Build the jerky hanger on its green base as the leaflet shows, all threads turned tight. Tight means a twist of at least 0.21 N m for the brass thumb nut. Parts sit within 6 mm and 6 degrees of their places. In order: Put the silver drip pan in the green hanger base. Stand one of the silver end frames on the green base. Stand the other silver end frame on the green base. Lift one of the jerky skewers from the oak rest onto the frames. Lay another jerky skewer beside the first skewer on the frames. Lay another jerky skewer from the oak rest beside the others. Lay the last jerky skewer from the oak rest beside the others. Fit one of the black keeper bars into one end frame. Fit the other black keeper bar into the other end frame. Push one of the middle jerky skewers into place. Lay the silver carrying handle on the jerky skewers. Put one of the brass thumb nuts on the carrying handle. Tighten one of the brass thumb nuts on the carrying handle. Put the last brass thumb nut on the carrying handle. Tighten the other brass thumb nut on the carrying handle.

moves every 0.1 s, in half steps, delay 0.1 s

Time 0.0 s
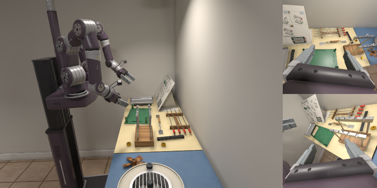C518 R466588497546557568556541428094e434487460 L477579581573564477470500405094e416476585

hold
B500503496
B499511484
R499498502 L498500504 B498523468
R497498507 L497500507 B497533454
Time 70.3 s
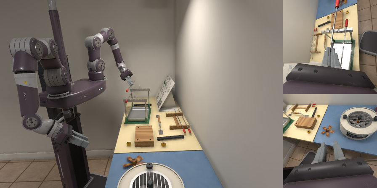C518 R433607412572564527536499407026e388505418 L476591587541570441418556509004e435488597

L510558508
L502542502
L500528502500500500500
L498514502
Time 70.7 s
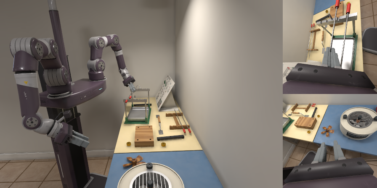C518 R433607412572564527536499407026e388505418 L479604590541570442418556509004e441499604

hold
hold
hold
hold
L502508502
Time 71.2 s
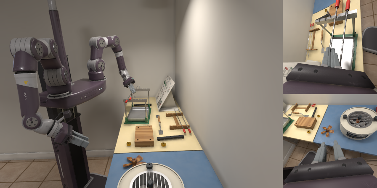C518 R433607412572564527536499407026e388505418 L479606590541570442418556510004e441501605

L504514506502500500500
L502512504
L500508502
L500506500
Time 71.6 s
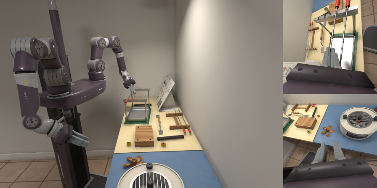C518 R433607412572564527536499407026e388505418 L480608590541571442418556510004e442502606

L500506500
L498506500
L498506500
hold
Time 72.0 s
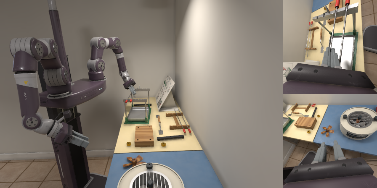C518 R433607412572564527536499407026e388505418 L480610590541571442418556510004e442504606

L500502500
hold
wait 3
L498500500500500500511
hold
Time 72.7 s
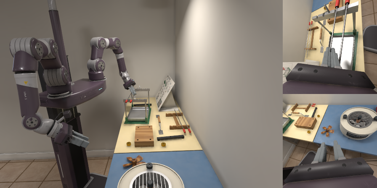C518 R433607412572564527536499407026e388505418 L480610590541571442418556510004e443504607

hold
hold
L496490506
L488478516
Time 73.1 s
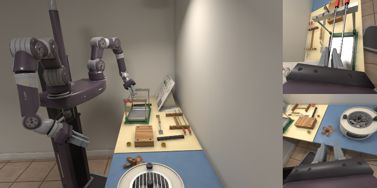C518 R433607412572564527536499407026e388505418 L479610590541571442418556510015e443504607

L495468526500498500500
L515464530502496500500
L547480519504494500500
L580508498506492498500
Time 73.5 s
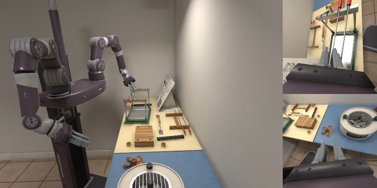C518 R433607412572564527536499407026e388505418 L480605595542571444418556509015e440500606

L599530479508490498500
L603538471508488498500
L599540467510486498500
L595542467510486498500
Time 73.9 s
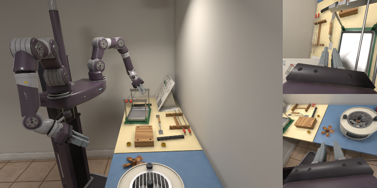C518 R433607412572564527536499407026e388505418 L502610591546574451417556506015e451504602

L593542465510486498500
L595542465510488498500
L595544463508488500500
L595544461506490500500
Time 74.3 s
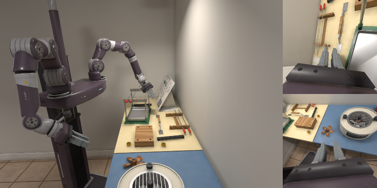C518 R433607412572564527536499407026e388505418 L520619585550577459417556503015e463513594

L591542459506492498500
L589540455
L585540452
L582542444
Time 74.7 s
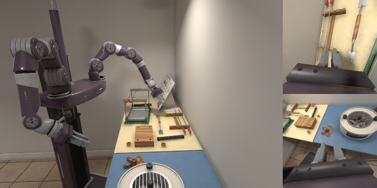C518 R433607412572564527536499407026e388505418 L543629574552578465417556501015e475525585

L570544440
L552548434
L534548443
L529548459
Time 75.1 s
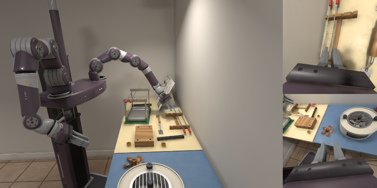C518 R433607412572564527536499407026e388505418 L557640561552578465417556501015e484538577

L523540475
L516528488
L508516494
L502506498
